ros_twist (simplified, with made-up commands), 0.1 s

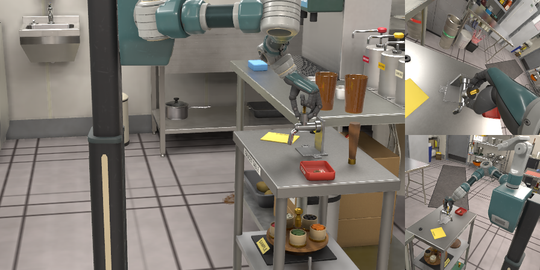R 506 -16 127, -1 0 -100, 98 -20 -1, 23, tips 15 27 124, 25 65 125, 6 65 125, -10 40 62, -21 40 56. Base. Camera 115 -1923 652, 4 95 -30, 100 -4 1

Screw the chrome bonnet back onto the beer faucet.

twist: {linear: {x: 0.000, y: 0.000, z: 0.000}, angular: {x: -0.01, y: 0.01, z: -1.99}}
gripper: {position: 0.008}
thumb: {thumb_x: 0.000, thumb_y: 0.000, thumb_z: 0.000}
index: {index_x: 0.000, index_y: 0.000, index_z: 0.000}
middle: {middle_x: 0.000, middle_y: 0.000, middle_z: 0.000}
ring: {ring_x: 0.000, ring_y: 0.000, ring_z: -0.013}
little: {little_x: 0.000, little_y: 0.000, little_z: 0.000}
cmd_vel: {linear: {x: 0.000, y: 0.000}, angular: {z: 0.00}}
